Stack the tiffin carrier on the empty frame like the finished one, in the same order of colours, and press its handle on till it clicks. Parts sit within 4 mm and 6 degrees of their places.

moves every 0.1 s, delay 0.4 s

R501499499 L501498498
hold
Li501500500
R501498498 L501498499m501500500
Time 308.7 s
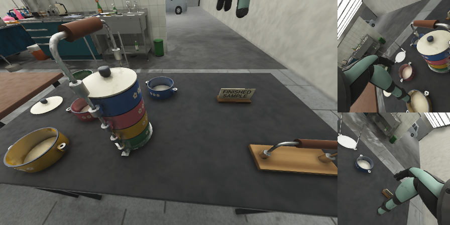C547 R524504308500600500509500600081t513490603i518589604m503590605e584486251 L424507290500600500491500400081t513510603i520411604m505410605e376513239

Li502500500m502500500
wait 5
R501497498 L501496498
R501492497e499494498 L501492497e500494499
R501487497501500500500e499488496 L501487496501500500500e500488497
R501483496e498483494 L501483495e499483494
R501481496e498480494 L501481496e500478493
R501477497e497476493 L501477497e500474493
R501475499e495474493 L501473498e501471493
R501473499501500500500e494475493 L501472498501500500500e502471494
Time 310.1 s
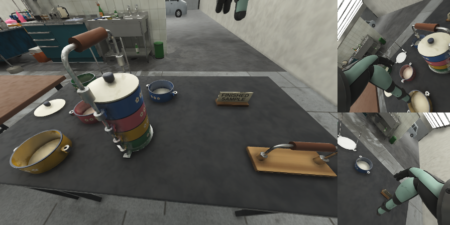C546 R524504309500600500510500600081t513490603i518589604m503590605e583486251 L425507292500600500491500400081t513510603i520411604m505410605e376514240

R501476499e496477494 L501476499e501474494
R501478499e496478495 L501478499e501475494
R501480499e497479496 L501479499e500476494
R501481499e497479496 L501480499e500476494
R501479499e496478495 L502478499e501475494
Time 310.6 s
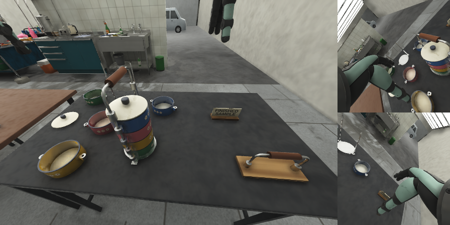C541 R525507317500600501510499600081t513490603i518589604m503590605e582489255 L426511300500600501490501400081t513510603i520411604m505410605e377516246

R501479499e496479496 L502479499e501476495
R501479499e496479496 L501478499e501476496
R501478499e496478496 L501477499e501475496
R502478499e496478496 L501477499e501475496
R502479499e496479496 L501479499e501476496
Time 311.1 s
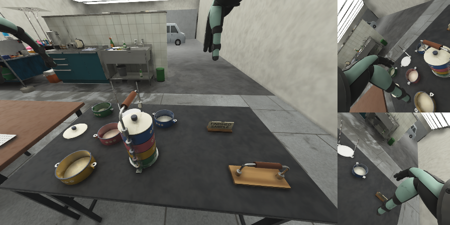C537 R526512327500600501510499599081t513490603i518589604m503590605e581494261 L427516311500600501490501401081t513510603i520411604m505410605e378520252

R501479500e495480496 L501479499e502477497
R501480500e495481497 L502479499e502478498
R501481499e496481497 L501480499e502479498
R501481499e496482497 L501481499e501479498
R502482499e496482498 L501481499500500500500e501479498
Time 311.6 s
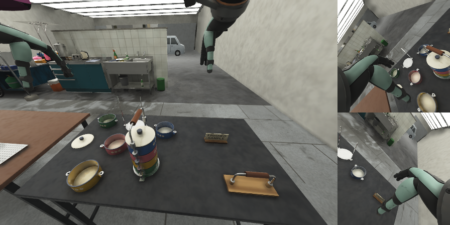C533 R527516336500600501510499599081t513490603i518589604m503590605e580496267 L428520320500600501490501401081t513510603i520411604m505410605e380522258

R502480499e496482498 L501480499e502479499
R501479499e495482498 L502479499e502479500
R501480499e495482498 L502479499e502480500
R502482500499500500500e496482498 L501481499e501481499
R501481500e495481499 L501480500e501479500
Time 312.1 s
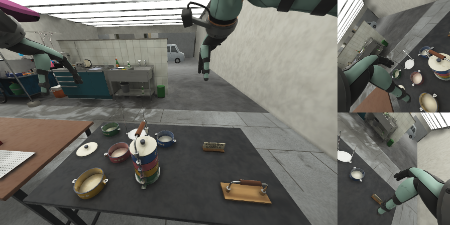C530 R528519343501600501510499599081t513490603i518589604m503590605e579498271 L428522326500600501490501401081t513510603i520411604m505410605e381523263

R501478499e496480498 L501478500e502477500
R501479499e497480498 L501479499e502478500
R501480499e497480498 L502480499e502479500
R502481499e497480498 L502480499499500500500e502479500
R502485500e499482499 L501484499e501481500
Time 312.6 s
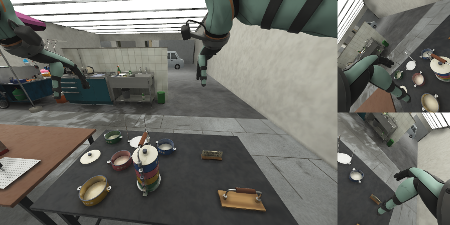C528 R529521349501600500511500599081t513490603i518589604m503590605e577500275 L429524333501600501490501401081t513510603i520411604m505410605e382524267

R502489500e499487500 L501488500e500486499
R501492500e499492500 L501492500e500492500
hold
hold
hold
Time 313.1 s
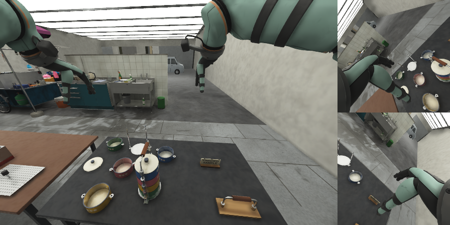C526 R529524354501600500511500599081t513490603i518589604m503590605e576502278 L430528337500600500489500401081t513510603i520411604m505410605e383525271

hold
L502497498
R501498497500500501500
R500498498500500502500
R496499498500500505500
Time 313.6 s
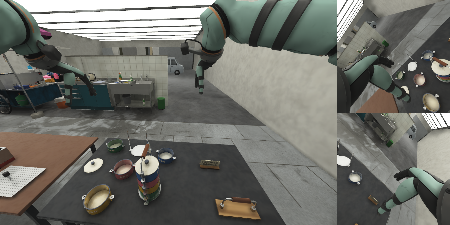C526 R529525355501600500511500599081t513490603i518589604m503590605e576501278 L430528338500600500489500401081t513510603i520411604m505410605e383525271

R490501498499500509500e501501501
R483501498499500514500e501501500
R477500497499501520500e504503501
R471499495497502526500e507505502
R466496492495503532500e508505502
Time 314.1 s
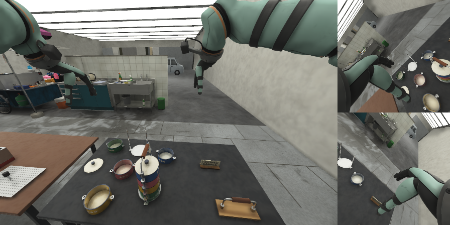C526 R528525354497600500511501599081t513490603i518589604m503590605e577501278 L430528338500600500489500401081t513510603i520411604m505410605e383524272

R463491490492505538500e509506502
R462484489488507543500e510507502
R463474489484509548500e511507503
R468466490479511553500e513508503
R477459493472514557500e514510502
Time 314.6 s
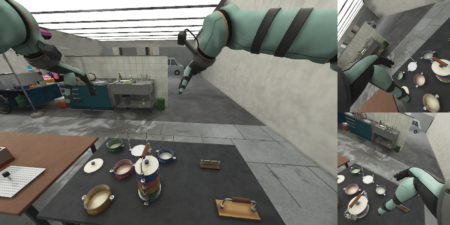C526 R510525352450587495512513599081t513490603i518589604m503590605e579503279 L430528338500600500489500401081t513510603i520411604m505410605e383524272

R489454499466516560500e514511502
R504452507461516563500e515511501
R519456515456517565500
R534464522452517566500
R545475526451517568500
